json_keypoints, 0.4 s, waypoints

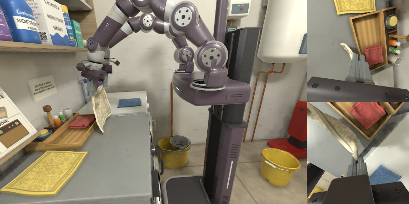R 560 -127 245, 13 2 -99, 77 -64 9, 4. L 572 57 244, 30 0 -95, 86 -42 27, 3. Base. Camera 289 707 416, -3 -94 -34, -100 4 -4
{"right": {"points": [544.8, -129.0, 363.6, 551.3, -118.9, 243.6, 569.7, -134.1, 245.7]}, "left": {"points": [536.0, 56.8, 358.1, 582.2, 52.1, 246.9, 562.1, 61.9, 240.6]}, "base": [0.0, 0.0, 0.000]}

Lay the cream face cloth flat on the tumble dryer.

{"right": {"points": [517.0, -125.7, 324.6, 512.8, -118.4, 204.4, 528.2, -131.2, 204.8]}, "left": {"points": [485.8, 58.6, 318.1, 530.9, 54.9, 206.5, 513.5, 63.3, 201.0]}, "base": [-0.2, 0.1, 0.000]}
